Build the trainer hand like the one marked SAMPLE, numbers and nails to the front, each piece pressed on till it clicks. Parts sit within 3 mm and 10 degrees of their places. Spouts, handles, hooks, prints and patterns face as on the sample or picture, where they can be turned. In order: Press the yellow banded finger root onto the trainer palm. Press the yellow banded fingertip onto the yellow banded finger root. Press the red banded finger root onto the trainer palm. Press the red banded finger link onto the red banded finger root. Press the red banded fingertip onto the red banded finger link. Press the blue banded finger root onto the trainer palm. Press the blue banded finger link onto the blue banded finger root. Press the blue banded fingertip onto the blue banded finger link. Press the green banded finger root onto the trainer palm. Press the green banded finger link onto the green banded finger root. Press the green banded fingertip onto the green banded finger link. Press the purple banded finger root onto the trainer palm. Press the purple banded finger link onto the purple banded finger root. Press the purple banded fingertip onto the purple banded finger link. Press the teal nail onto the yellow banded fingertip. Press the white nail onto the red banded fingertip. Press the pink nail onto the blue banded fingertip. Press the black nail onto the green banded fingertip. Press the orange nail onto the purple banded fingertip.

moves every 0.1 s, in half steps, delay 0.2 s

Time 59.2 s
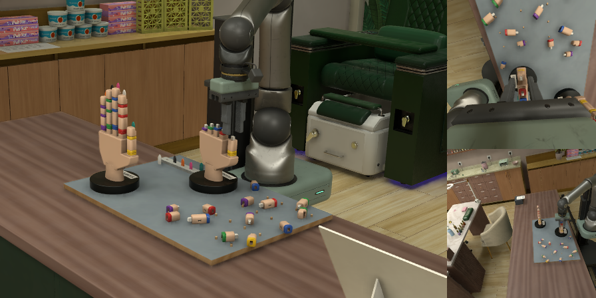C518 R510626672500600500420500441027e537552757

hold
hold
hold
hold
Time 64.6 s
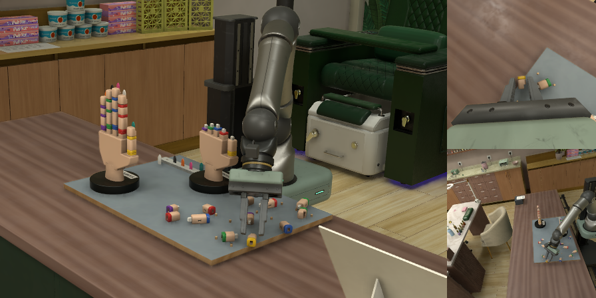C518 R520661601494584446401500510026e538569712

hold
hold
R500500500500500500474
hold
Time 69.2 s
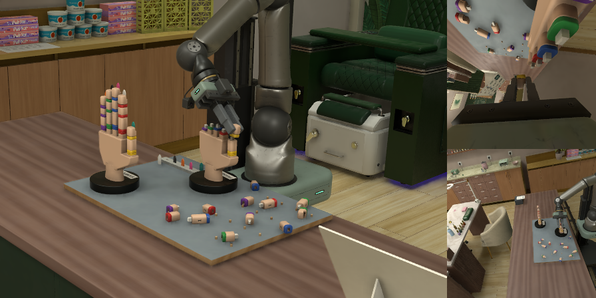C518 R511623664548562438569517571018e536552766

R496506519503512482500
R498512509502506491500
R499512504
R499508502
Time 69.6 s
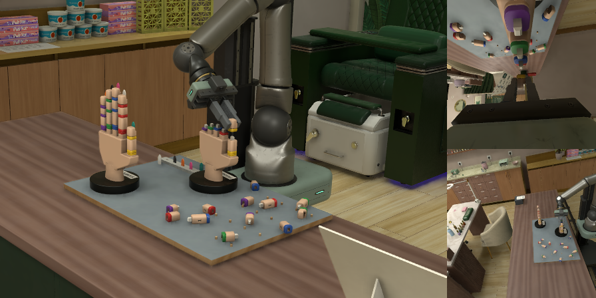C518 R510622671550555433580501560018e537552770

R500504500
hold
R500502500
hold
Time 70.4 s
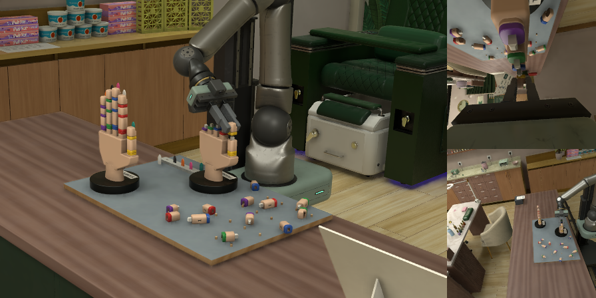C518 R510624671549555432581500559018e537552770

R501508498
R501512498501500498500
R501514498
R501518498
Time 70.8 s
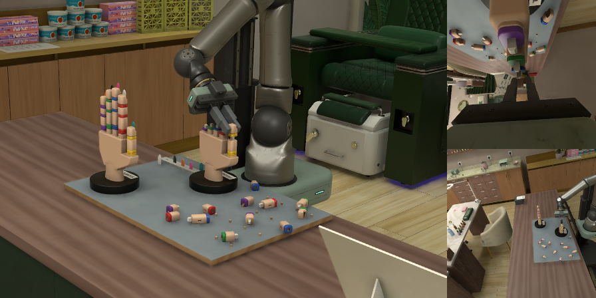C518 R510625671549555432581500559018e537552769

R501522498503500502500
R502524497505500504500
R502522497505500504500
hold
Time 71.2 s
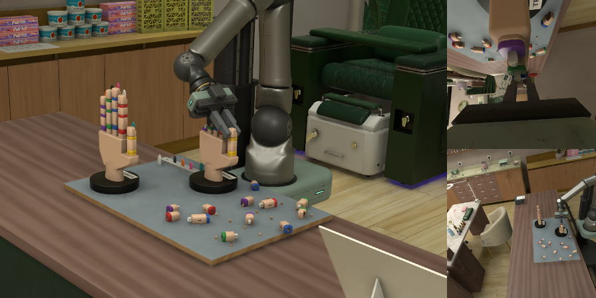C518 R510628671549555433581500559018e536552768

R502524497
hold
hold
R501512498503500502500
R501504498502500501510
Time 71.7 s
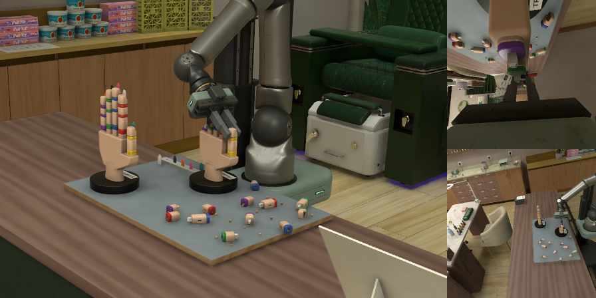C518 R510628671549555432581500559018e536552767

R501502498502500501509
hold
hold
R499500502500500500500
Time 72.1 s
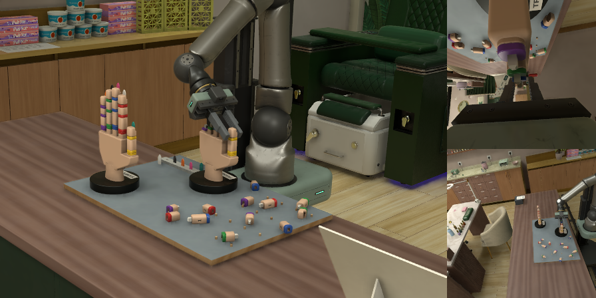C518 R510628671549555433581500559027e536552768

hold
R500500500
hold
hold
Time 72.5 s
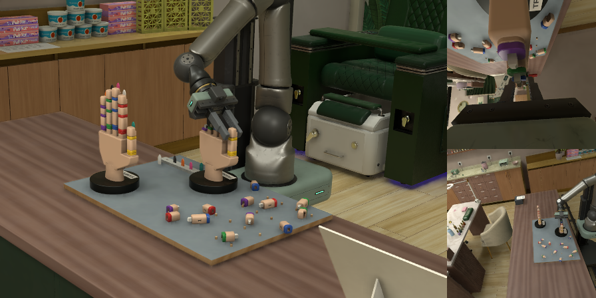C518 R510628671549555433581500559027e536552768

hold
R500486500500498500500
R500470500500494500500
R501460496500484500500
R501460488498476499500
R501468478498470499500
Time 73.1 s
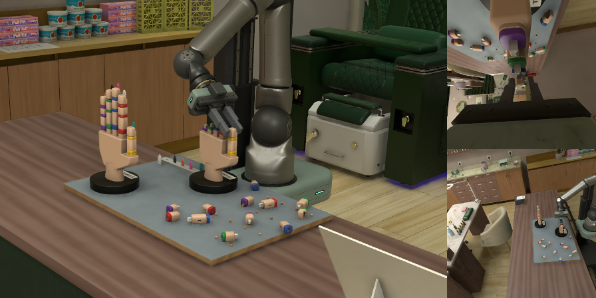C518 R511625671551555434579500561027e536552768

R501476468498466499500
R503492460497464498500
R507508458497464498500
R510520460498464496500
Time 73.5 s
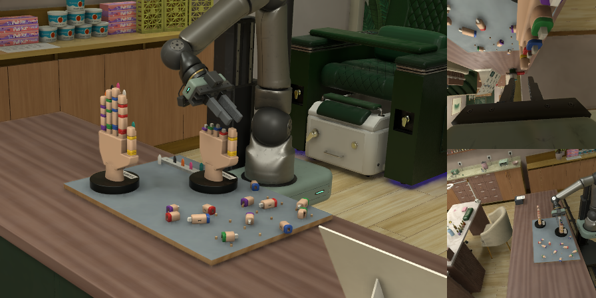C518 R511617666564555446564500577027e532552758

R512526464498466496500
R516532469497466498500
R519534474498466499500
R523538477499466502500
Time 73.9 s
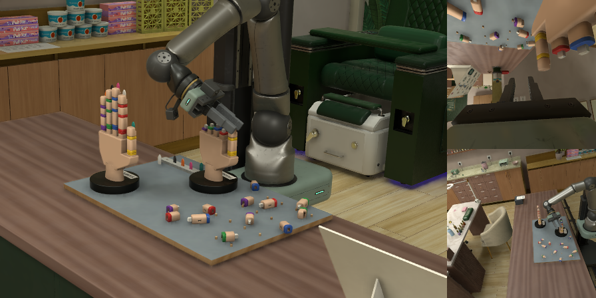C518 R513621658578552465541501591027e526557738

R523538483499466502500
R525540487499464504500e485528451
R524542488500466507500
R525544494500468507500
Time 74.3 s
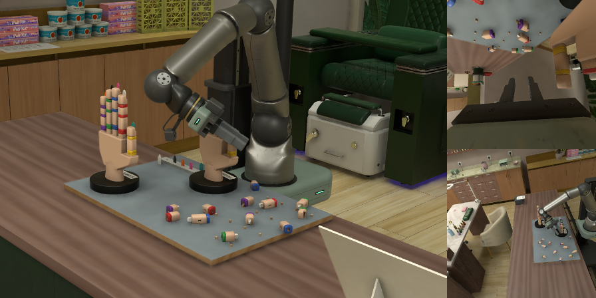C518 R517629653584552487515502599027e522563724

R525544497500466507500
R524542498500466507500
R526544499500466510500
R526546502500466510500
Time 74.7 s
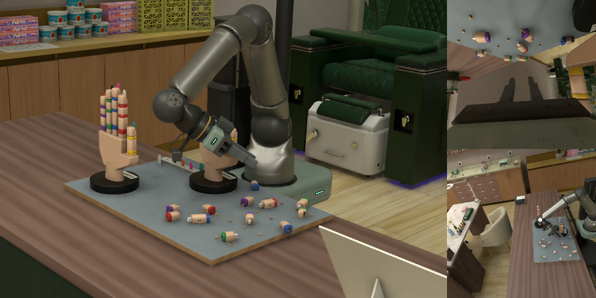C518 R523639651582557509488502599027e521569715

R524546505498466509500
R518544506500468507500
R515542506500472507500
R508538503499482504500
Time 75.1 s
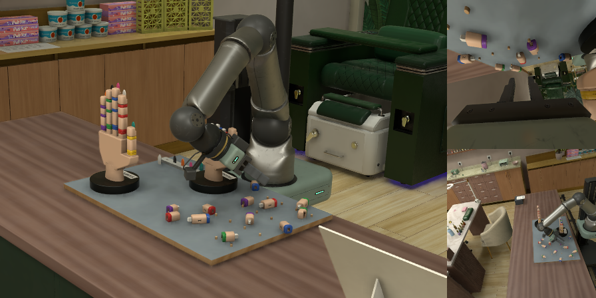C518 R528649651573562530462501592027e523574707

R503528502499490502500
R500516500
hold
R500500500
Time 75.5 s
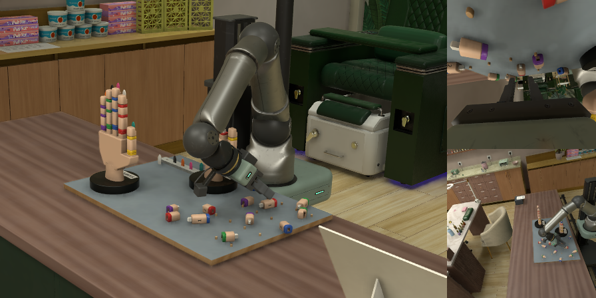C518 R531657652565564540448500585027e525578702

hold
hold
R499512502
R499522502
R499526502
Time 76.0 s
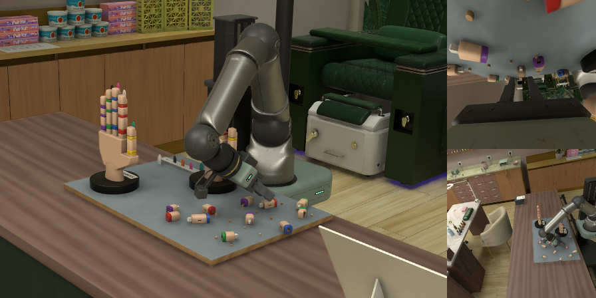C518 R531658652565565540448500585027e525578702

R499524502
R500516500
hold
hold
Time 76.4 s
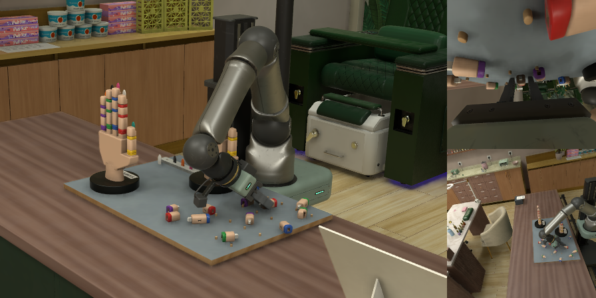C518 R530663653565564540448500585027e524579700

R500500500500500500473
hold
hold
hold
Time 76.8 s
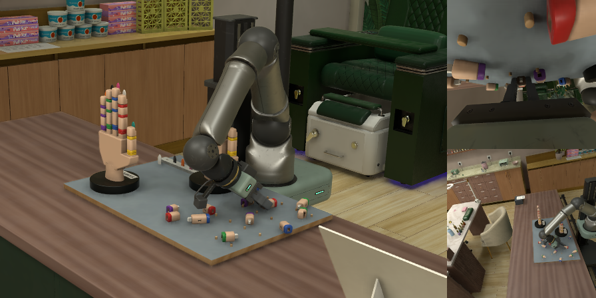C518 R531663653565564540448500585018e524580700

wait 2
R498484499
R498470499496498499500
R498462499486492502500
R498460499478486503500
R497460500472482504500
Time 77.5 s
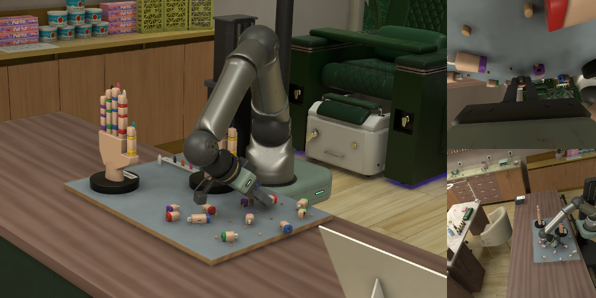C518 R530660652565565539447501585017e524578702

R496460499469482504500
R497458500469482504500
R496458502471480505500
R493458502470478507500
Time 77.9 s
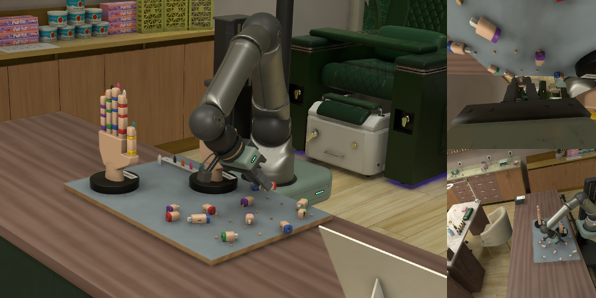C518 R530651652558574533437516576017e527571710

R492458501471478505500
R492458504472478507500
R491458506472480507500
R491458506471478505500
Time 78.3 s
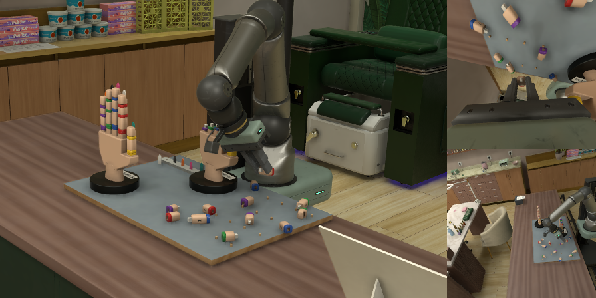C518 R528642653550583523425529559017e529565719

R490458507471478505500
R488460509472478507500
R486460512472478507500
R486462512472478507500
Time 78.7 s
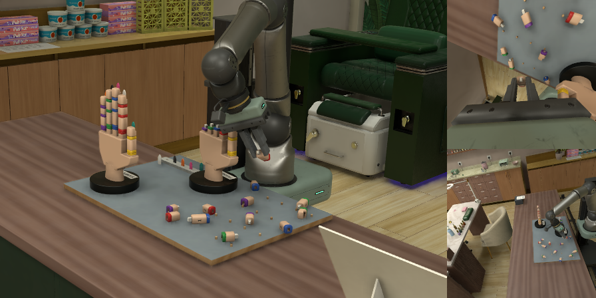C518 R526632654543589512415536538017e531559730

R485462516472478507500
R484466518474476505500
R481466518472476504500
R480470523472478504500
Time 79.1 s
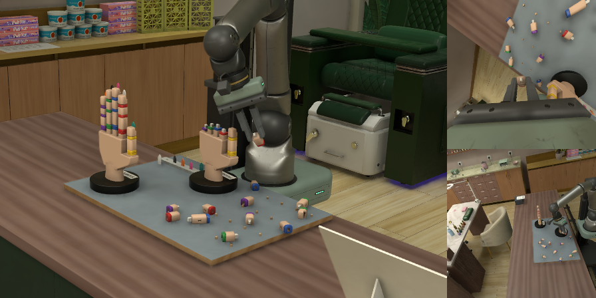C518 R523624657538593499408537515017e533555741

R479472524471478505500
R478476526471478505500
R475480529472480504500
R474484531472480504500
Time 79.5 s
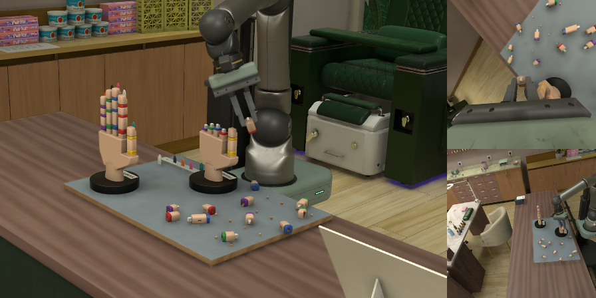C518 R519617662536592485407534490017e535553753

R475488529471478505500
R474494531470478507500
R476498532472480507500
R474502531472482507500
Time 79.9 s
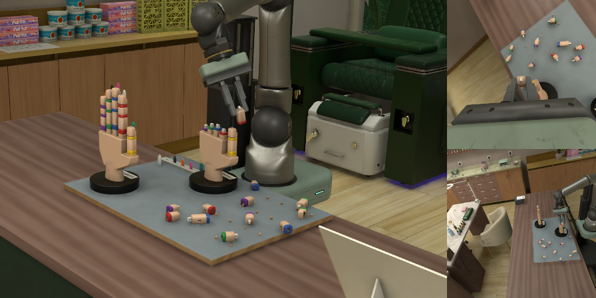C518 R513613668536588470409526468017e537552764

R474506531471480508500
R478512529471480508500
R480518523474484508500
R488520513482490507500
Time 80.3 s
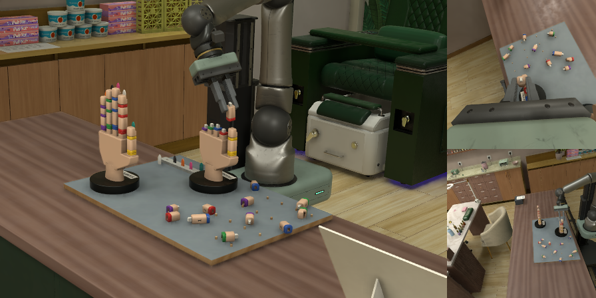C518 R507614675537582456414512450017e539552773

R495518506490494503500
R499514502
R500510500
hold
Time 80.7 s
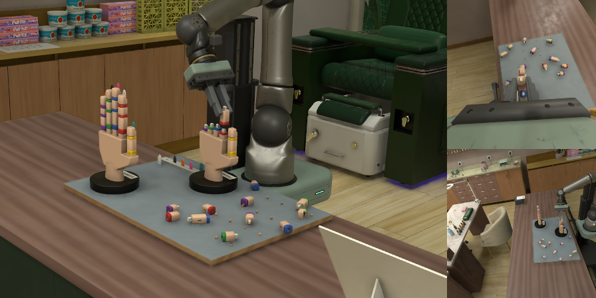C518 R505618679538576448419500441017e540553777

R500502500
hold
hold
hold
R500504500500500503500
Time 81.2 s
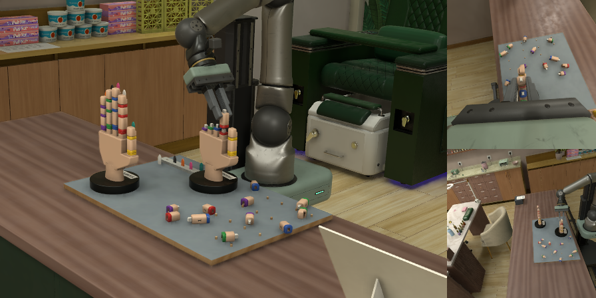C518 R505619679538576448419500441017e539552776

R500508500
R500512500
R498516499
R501520498502500501500
R502528497505500504500
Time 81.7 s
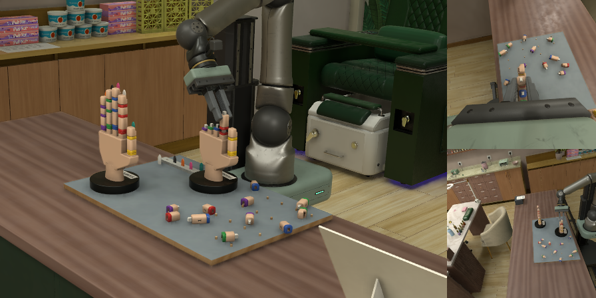C518 R505620679537577448419499441017e539552776

R502534497
R504536495508500503500
R502530497
hold
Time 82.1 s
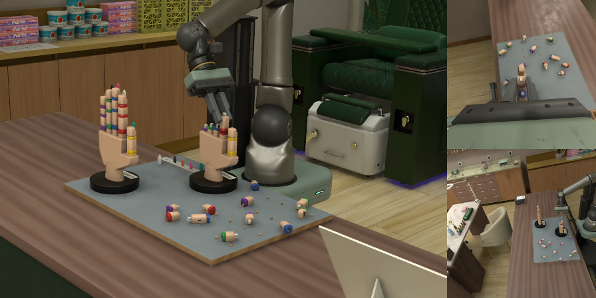C518 R505622679537577447419498441018e539552776

hold
R501528498
R502532497
R502534497
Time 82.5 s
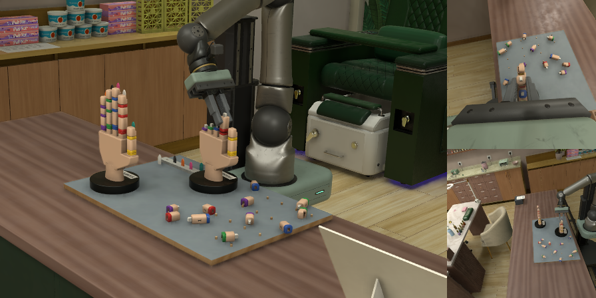C518 R505623679537577448419499441018e539552775

R502532497
hold
hold
R504528495
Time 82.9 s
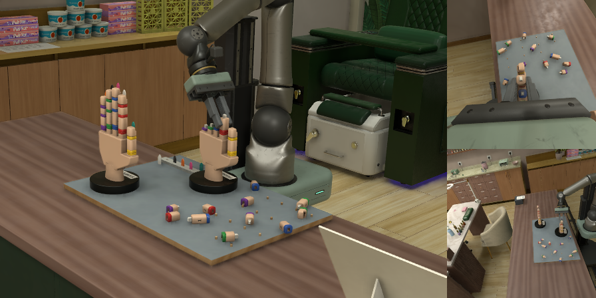C518 R505624679537577448419499441018e539552775

hold
R504526495
R502516497503500502500
R501506498502500501510
R500504500502500501509
hold
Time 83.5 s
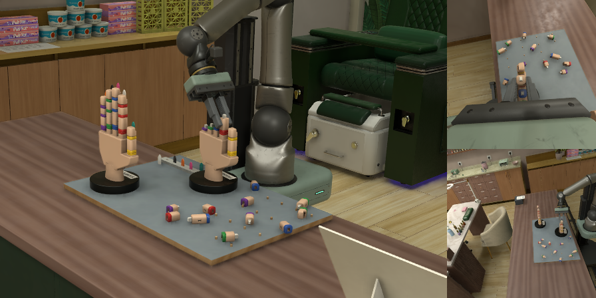C518 R505624679537577448419499441018e539552775

hold
hold
hold
R503484500
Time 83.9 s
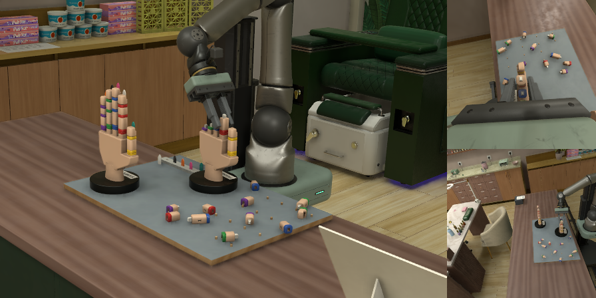C518 R505625679536578448419499441027e539552775

R506468495
R515462474
R519466449498498499500
R507490428498496499500
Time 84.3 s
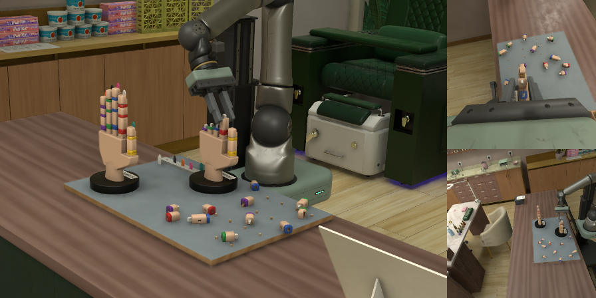C518 R506620678536578448419499441027e539552776

R490516414498494499500
R477540415498492499500
R472554424498490499500
R472564434497490498500
